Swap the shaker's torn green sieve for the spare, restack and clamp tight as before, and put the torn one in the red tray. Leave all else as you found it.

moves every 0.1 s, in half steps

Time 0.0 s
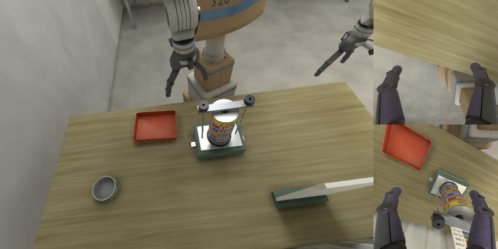C561 R496611353500600500589500546126t500426646i500574647e448517367 L647632390500600500411500454126t500575646i500426647e651541440

R500498502 L500498504
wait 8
R498494504t500501500i500499500 L498494502t500499500i500501500
R498484504500504500500t500512500i500488500 L494482500500502500500t500488500i500512500
R496472504500508500500 L488466498
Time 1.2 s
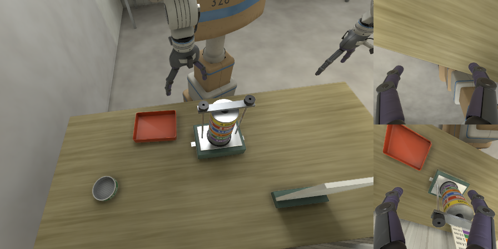C561 R496609353500600500590500544118t500432647i500567647e448516368 L646630390500600500411500455119t500568647i500433647e650540440

R494460504500512500500t500511499i500489499 L478444496500504500500t500489500i500511500
R492454504500518500500t500507499i500490499 L470422494500508500500t500493500i500511500
R494458506500526500500t500506500i500489500 L466410492500510500500t500494500i500511500
R494466504500530500500t500505500i500488500 L464404492500510500500t500495500i500511500e458436496
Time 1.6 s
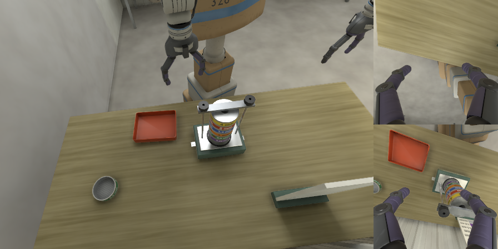C561 R495601354500600500596500529095t500443646i500554647e445513372 L639613388500600500408500460095t500558646i500446647e646531441

R496472504500532500500t500506500i500488499 L464402492500508500500t500494500i500511500e448432497
R496472504500532500500t500507500i500488495 L464400490500508500500t500493500i500511500e440434497
R496470504500534502500t500508500i500488489 L464400490500510500500t500493500i500511500e436440495
R496470506500532502500t500508500i500487485 L462404490502510500500t500492500i500511500e428446493
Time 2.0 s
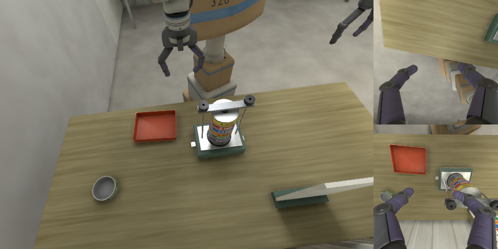C561 R494595354500600500600500505070t500451646i500538640e444511375 L631592385500600500406500466074t500550646i500458647e635516441

R496472506500532500500t500508497i500495493 L452418489502508500500t500492500i500512500e424456489
R496472504500534500500t500508494i500496494 L440436485500510500500t500492500i500505500
R496472506500534500500t500508490i500498497 L424462479500510500500t500492500i500505500
R496470506500532500500t500510487 L410484473500510502500t500491500i500503500
